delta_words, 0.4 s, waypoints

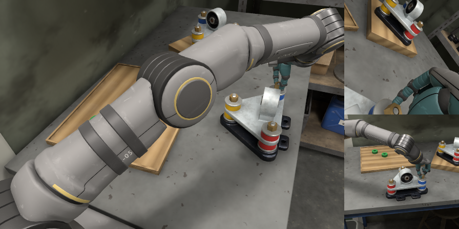R 250 417 561, 0 100 0, 3 0 100, 5, tips 9 26 105, 17 51 105, 6 37 60. Base. Camera 516, -4 67 74, 100 6 0

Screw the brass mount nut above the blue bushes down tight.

R right 0 open 1t505497499i496504500m500500499 B500500500
